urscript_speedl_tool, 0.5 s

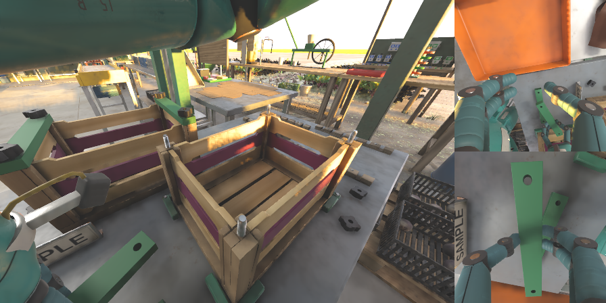R -159 217 32, -1 100 -1, 84 1 -54, 26, tips 0 -21 144, 12 22 146, -12 22 146. L -366 48 -192, 0 100 0, -42 0 91, 39, tips 0 29 145, 12 -27 146, -12 -28 147. Base. Head -46 34. Camera 300, 0 56 83, 100 0 0

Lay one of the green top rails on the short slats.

speedl(in_tool([0.020, 0.106, -0.075, -0.01, -0.01, -0.73]), a=5) # right
rq_move(233) # right
set_thumb([0.000, 0.000, 0.000]) # right
set_index([0.000, 0.000, 0.000]) # right
set_middle([0.000, 0.000, 0.000]) # right
speedl(in_tool([0.000, 0.000, 0.000, 0.00, 0.00, 0.00]), a=5) # left
rq_move(175) # left
set_thumb([0.000, 0.000, 0.000]) # left
set_index([0.000, 0.000, 0.000]) # left
set_middle([0.000, 0.000, 0.000]) # left
set_base([0.000, 0.000, 0.000])
set_head([0.00, 0.00])
